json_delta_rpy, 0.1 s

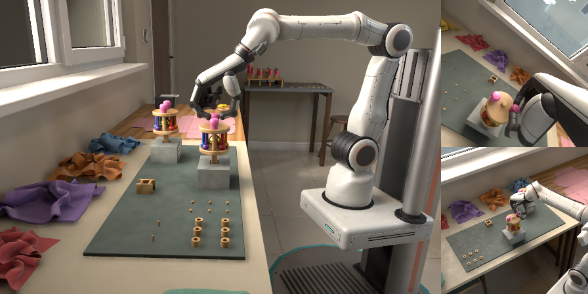R 533 -6 188, -1 0 -100, 97 -25 -1, 9, tips 25 44 154, 25 86 156, 9 62 104, -14 57 92, -30 56 83. Base. Camera 745 937 410, -23 -93 -30, -97 23 1

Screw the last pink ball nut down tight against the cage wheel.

{"arm": {"position": {"x": -0.3, "y": -0.3, "z": 0.2}, "rotation": {"roll": 0.0, "pitch": 0.0, "yaw": -2.0}, "grip": 0.00, "thumb": {"thumb_x": -0.3, "thumb_y": 1.7, "thumb_z": -0.5}, "index": {"index_x": 0.1, "index_y": -1.1, "index_z": 0.0}, "middle": {"middle_x": 0.0, "middle_y": 0.1, "middle_z": -1.3}, "ring": {"ring_x": 0.0, "ring_y": 0.0, "ring_z": -1.1}, "little": {"little_x": 0.4, "little_y": 0.5, "little_z": -1.1}}}
